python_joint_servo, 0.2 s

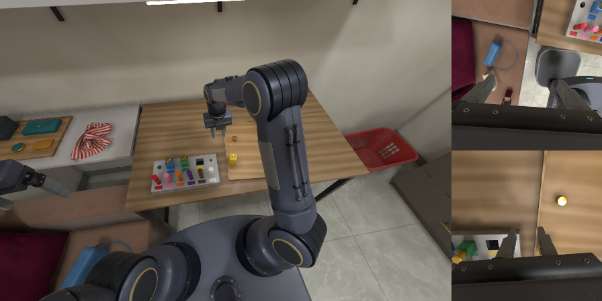R joints -31 47 -26 84 -2 57 15, 525 -101 120, 0 0 -100, -2 -100 0, 37. L joints -20 -18 -27 103 -28 91 -7, 271 385 322, 0 0 -100, 0 -100 0, 110. Torso joints 482. Camera 41 -16 705, 55 -14 -83, -24 -97 0
right.servo_j([-0.546, 0.814, -0.448, 1.470, -0.027, 0.989, 0.255])
right.gripper.move(0.037)
left.servo_j([-0.346, -0.320, -0.472, 1.806, -0.492, 1.581, -0.124])
left.gripper.move(0.110)
torso.move(0.482)

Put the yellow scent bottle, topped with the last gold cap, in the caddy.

right.servo_j([-0.406, 0.789, -0.329, 1.448, -0.140, 0.996, -0.207])
